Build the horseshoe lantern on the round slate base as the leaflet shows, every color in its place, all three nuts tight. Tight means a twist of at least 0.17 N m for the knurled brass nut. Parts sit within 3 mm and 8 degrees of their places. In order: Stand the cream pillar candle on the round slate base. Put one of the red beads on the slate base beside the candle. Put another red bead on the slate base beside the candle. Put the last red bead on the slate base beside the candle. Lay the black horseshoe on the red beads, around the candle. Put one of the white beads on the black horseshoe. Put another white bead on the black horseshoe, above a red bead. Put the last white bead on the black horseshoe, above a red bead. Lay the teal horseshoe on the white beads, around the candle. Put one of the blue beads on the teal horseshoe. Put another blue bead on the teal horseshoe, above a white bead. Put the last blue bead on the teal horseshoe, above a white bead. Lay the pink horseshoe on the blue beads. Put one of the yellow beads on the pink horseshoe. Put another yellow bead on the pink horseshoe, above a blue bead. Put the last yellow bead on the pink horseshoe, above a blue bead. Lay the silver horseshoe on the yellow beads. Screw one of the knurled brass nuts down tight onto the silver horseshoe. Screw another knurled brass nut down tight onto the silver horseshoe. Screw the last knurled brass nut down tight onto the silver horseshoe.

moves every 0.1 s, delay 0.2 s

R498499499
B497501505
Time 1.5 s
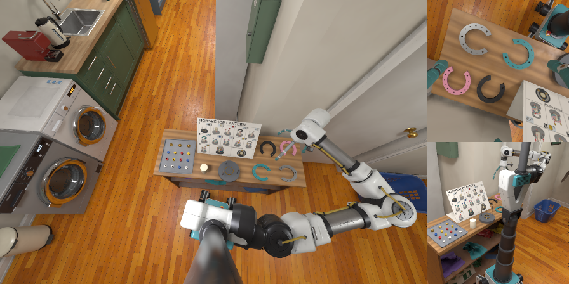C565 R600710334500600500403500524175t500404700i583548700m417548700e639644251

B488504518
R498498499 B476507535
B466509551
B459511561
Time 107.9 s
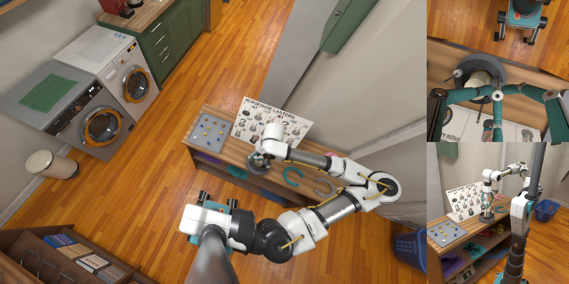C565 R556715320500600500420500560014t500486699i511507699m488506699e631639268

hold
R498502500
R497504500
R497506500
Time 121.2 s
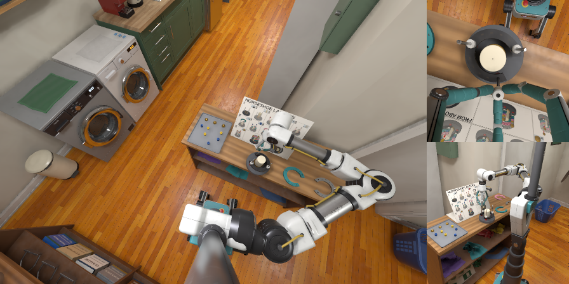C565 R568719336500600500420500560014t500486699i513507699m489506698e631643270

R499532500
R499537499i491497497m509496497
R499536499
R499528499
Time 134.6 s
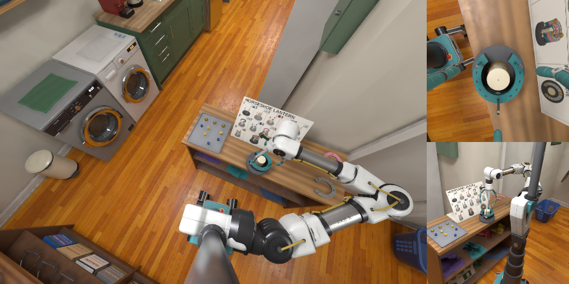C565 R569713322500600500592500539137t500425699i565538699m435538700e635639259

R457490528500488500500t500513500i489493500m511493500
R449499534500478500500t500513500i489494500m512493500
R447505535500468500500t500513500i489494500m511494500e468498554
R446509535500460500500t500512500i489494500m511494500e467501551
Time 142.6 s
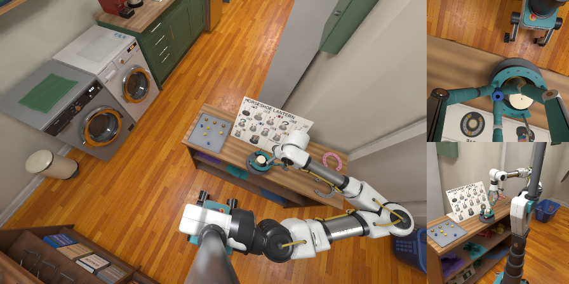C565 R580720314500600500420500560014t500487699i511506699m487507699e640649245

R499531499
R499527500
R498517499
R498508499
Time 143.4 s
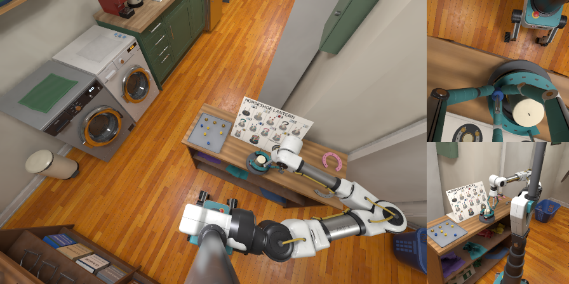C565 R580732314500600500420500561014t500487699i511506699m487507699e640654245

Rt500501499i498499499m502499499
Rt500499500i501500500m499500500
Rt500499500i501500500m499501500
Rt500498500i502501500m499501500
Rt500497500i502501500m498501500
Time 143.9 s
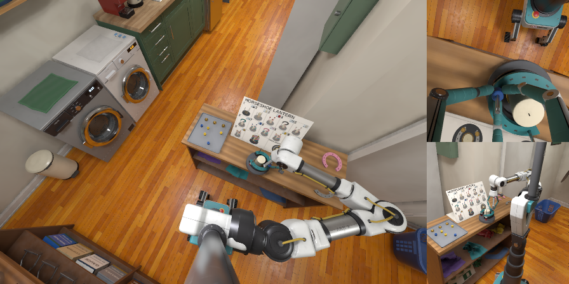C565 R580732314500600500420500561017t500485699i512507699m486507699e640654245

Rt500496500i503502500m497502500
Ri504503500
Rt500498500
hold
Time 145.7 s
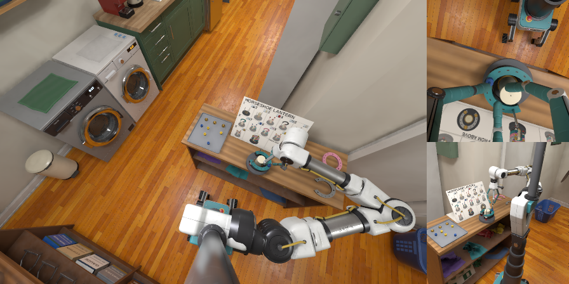C565 R575712313500600500420500560027t500480700i517510699m483510699e639645249

R490498499
R490498498
R490498498
R491498498
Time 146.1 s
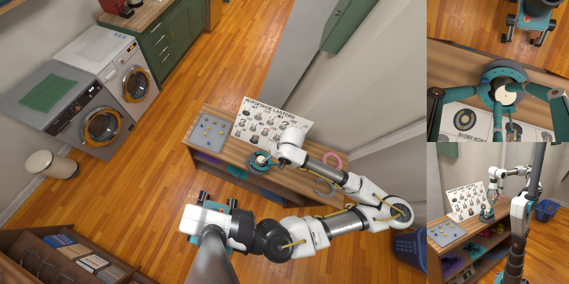C565 R572712313500600500420500560027t500480700i517510699m483510699e638645251

R491498499
R491498499e499495501
R490498499e499496502
R488498499500499500500e498492503
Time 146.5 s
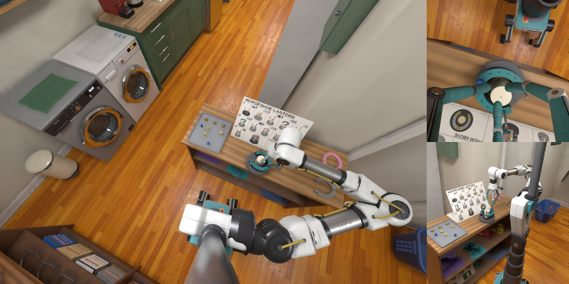C565 R569711313500600500420500561027t500480700i517510699m483510699e637644253

R483499500500498501500e494474504
R484499500499498501500e489450501
R490498499500500500500e484434493
R488499497499499500500e474420493
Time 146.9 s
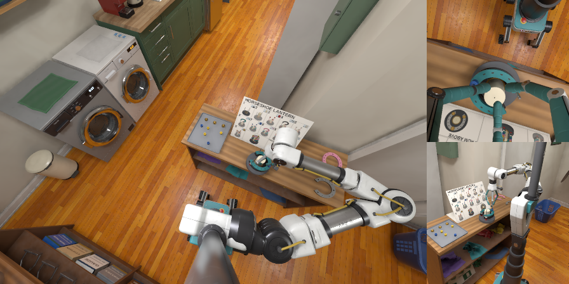C565 R564711313499600500419500559027t500480700i517510699m483510699e635635256

R484501495499498501500e455403495
R490499497500501500500e434390493
R497497500501503499500e436409490
R499495501502504499500e452442492
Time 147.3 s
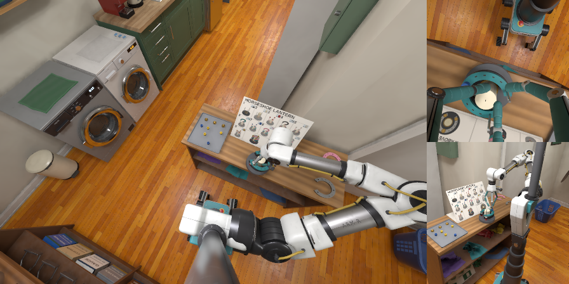C565 R559712312499600498418500558027t500480700i517510699m483510699e620602255

R494498500e470470498
R491499500e479482502
R489500499e482487505
R488499499e483489506
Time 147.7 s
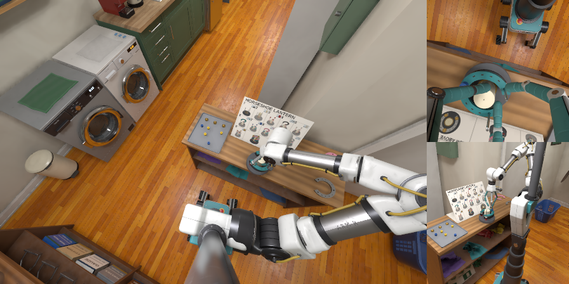C565 R559711312500600500420500561027t500480700i517510699m483510699e606585254

R487500499e483490507
R487500500e482490506
R487500499e482490506
R488499499e481490505
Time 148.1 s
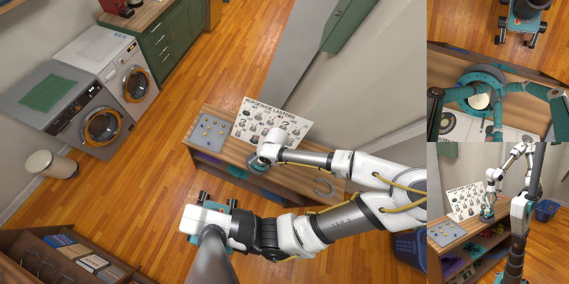C565 R555712312500600500420500560027t500480700i517510699m483510699e599581257

R486499499e479489505
R474502501e468487513
R457505505e473497527
R442508512e485513543
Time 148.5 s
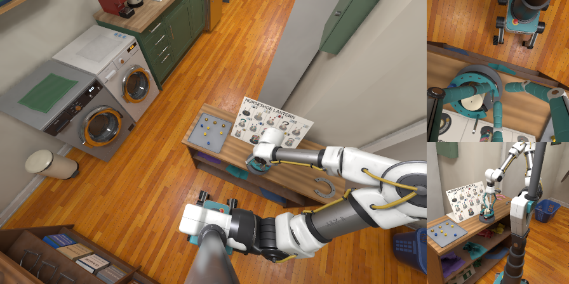C565 R550712312500600500420500561027t500480700i517510699m483510699e589576259

R435510522500500500500e487522553
R436511532
R438512539
R440513545e459521551
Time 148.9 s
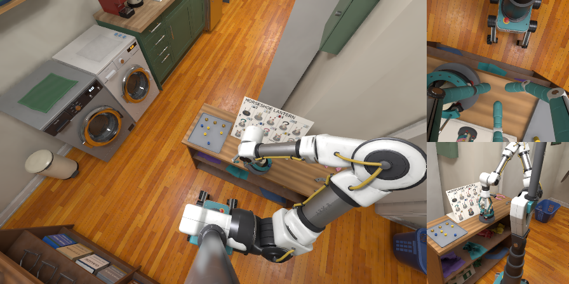C565 R530715319501600500420501560027t500480700i517510699m483510699e581580276

R443513549e458524548
R446514552e459528545
R447514553e461532542
R448518552e461537540
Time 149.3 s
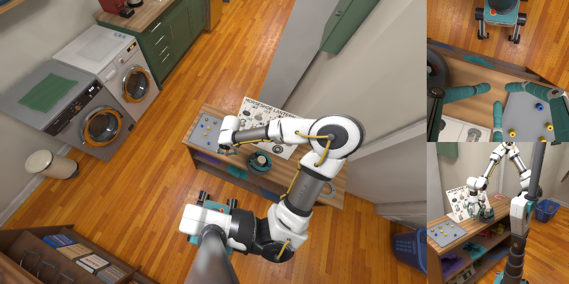C565 R510720335501600499420501561027t500480700i517510699m483510699e566589294

R449523550e459541538
R455531544e461543534
R465539534e472546531
R478541521e486544526
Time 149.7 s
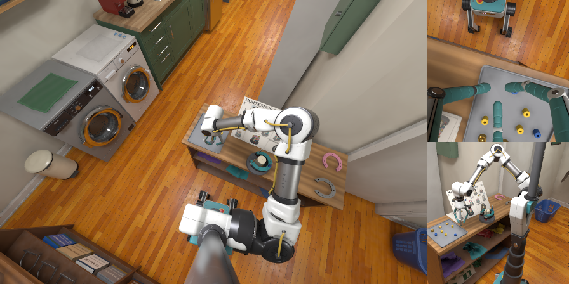C565 R493728353500600499420501560027t500480700i517510699m483510699e552602307

R489536510e498536519
R496525503e504525512
Re505514506
hold
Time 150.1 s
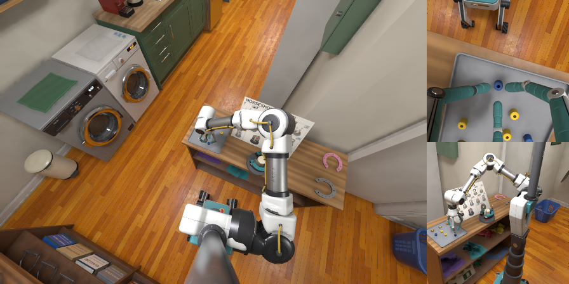C565 R488741358500600499420501560027t500480700i517510699m483510699e548616314

hold
hold
R500510499
R500519499e502517507
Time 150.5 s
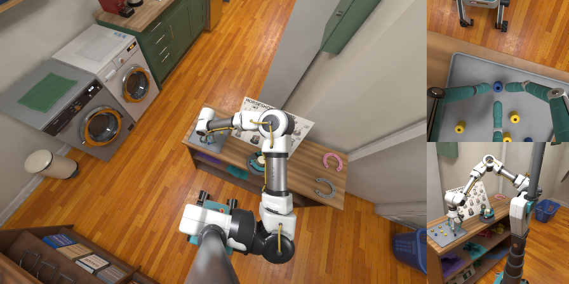C565 R488742359500600500420500560027t500480700i517510699m483510699e549617315

R499524499e504523509
R499519500e506521508
R499512499e504514505
Re502508503
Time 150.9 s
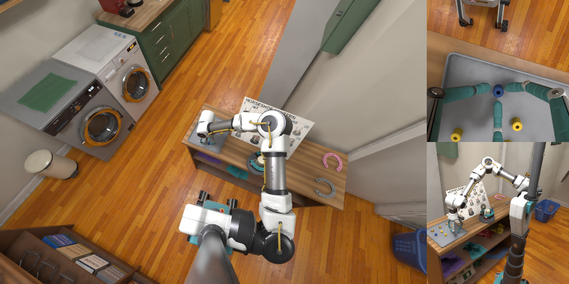C565 R488749358500600500420500560027t500480700i517510699m483510699e550623317

hold
R499499499
hold
Rt500504500i498499500m502499500
Rt500506500i496498500m504498500
Rt500506500i496498500
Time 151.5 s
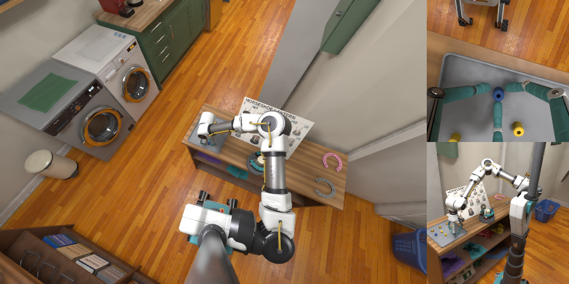C565 R488751359500600500420500560027t500480700i517510699m483510699e551624318

Rt500504500i496498500m504498500
Rt500503499i498499499m502499499
Rt500507497i493496497m508496497
R499497499t500507497i492495497m509495497
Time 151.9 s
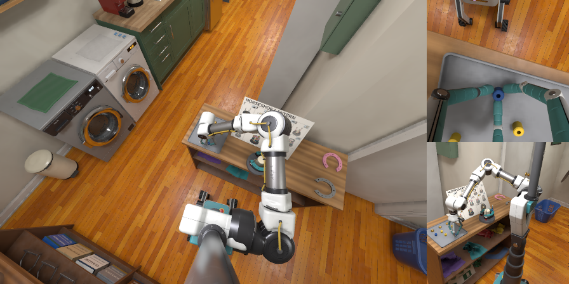C565 R488751359500600500420500560017t500486700i513508699m487508699e551624318

R499485499t500506498
R501469498i492497498m508494497
R507451495e516471487
R517439489e525462481
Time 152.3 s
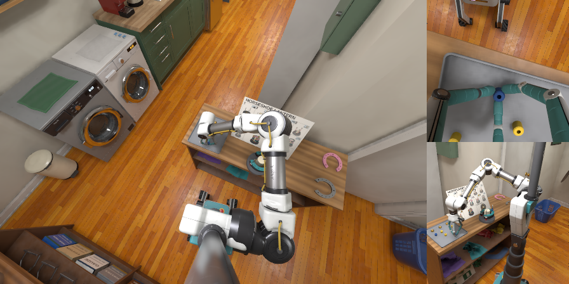C565 R488748358500600500420500560013t500489698i512506699m488508699e552622317

R530439481e537459475
R542446474e547461470
R552457468e553467467
R558466465e556471463
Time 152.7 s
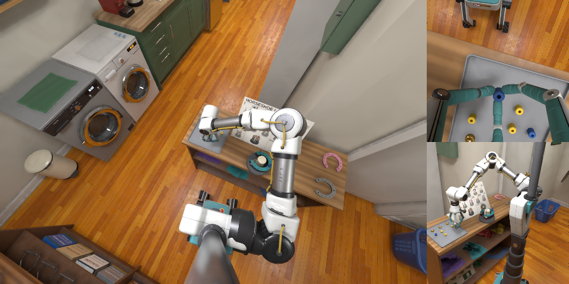C565 R495729355500600501420499560013t500489699i511506699m487507699e564607308

R561472463e557477460
R562476463e557482457
R562480462e557487454
R563483462e556492451
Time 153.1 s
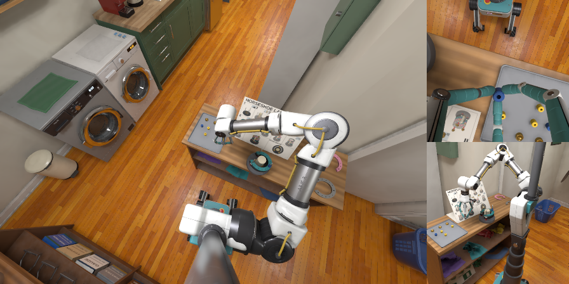C565 R516717343499600501420499561013t500489699i512506699m487507699e584597294

R564488461t500504499i493498498m509496497e556497448
R563493462e556506447
R558498464e561524451
R551502468e562540457
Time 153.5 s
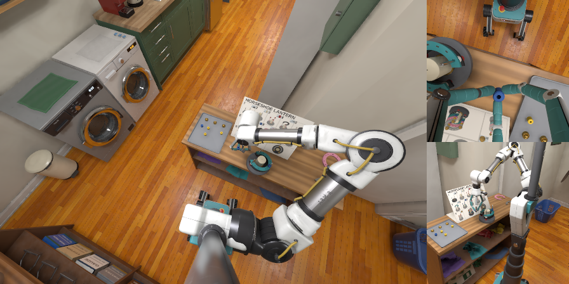C565 R538712330499600501420499560014t500488699i512507699m487507699e604596276

R536507477e548539470
R522511486e530532484
R508509494e515519495
hold
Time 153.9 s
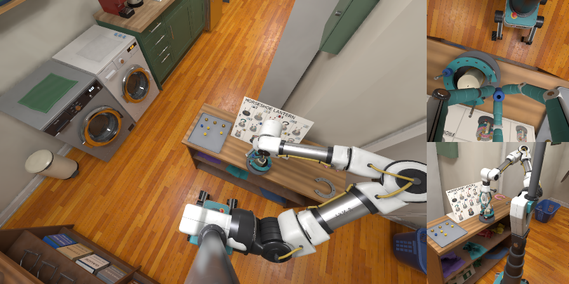C565 R554713321499600500420499560014t500488699i512507699m487507699e620608265

hold
hold
Ri492499497m510495496
R499500499
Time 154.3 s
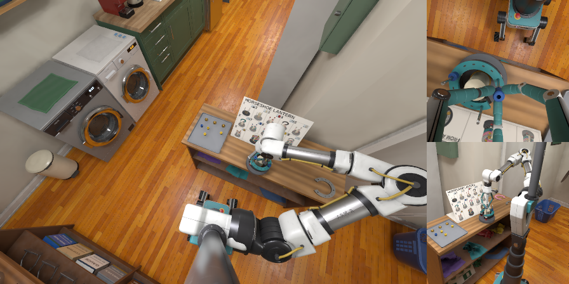C565 R556715320500600500420500560014t500488699i512507699m487507699e621610265

R499502499
R498504498
R498505498
R499506499
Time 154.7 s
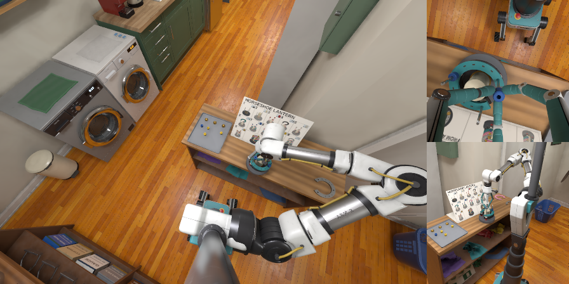C565 R556716320500600500420500560014t500489699i511507698m487507699e622610265

R499505499
hold
hold
hold
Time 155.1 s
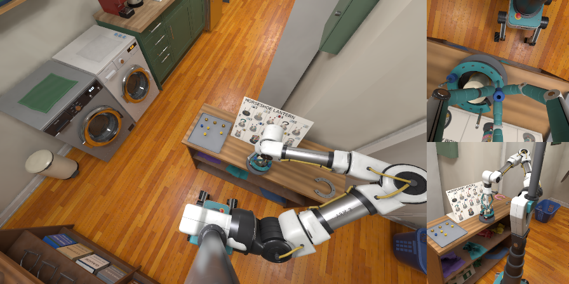C565 R556718319500600500420500560014t500489699i511507698m487507699e622611266

R499502500
R499505500e506512500
R499511500e509520503
R499516499e508522505
R499525499e509525507
